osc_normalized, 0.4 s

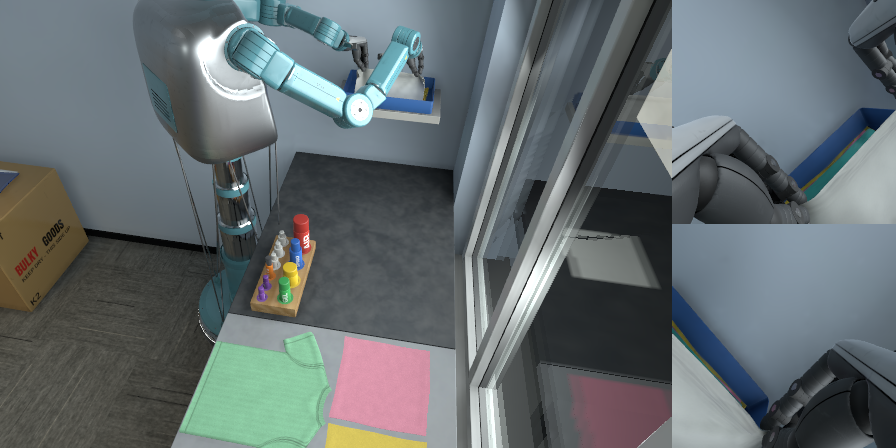R 623 -235 499, 35 -3 -94, 76 59 27, 0, tips 13 37 124, 21 46 124, 2 48 125. L 506 -104 498, 34 -12 -93, -88 -39 -27, 0, tips 16 -35 124, 21 -47 125, 3 -45 125. Base. Camera -523 -1275 1193, 46 58 -68, 80 -60 2

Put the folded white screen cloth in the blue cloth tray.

[0.068, 0.060, -0.135, 0.005, -0.011, -0.001, 1.00, 0.000, 0.000, 0.000, 0.000, 0.000, 0.000, 0.000, 0.000, 0.000, 0.068, 0.055, -0.133, 0.004, -0.017, -0.001, 1.00, 0.000, 0.000, 0.000, 0.000, 0.000, 0.000, 0.000, 0.000, 0.000, 0.000, 0.000, 0.000]
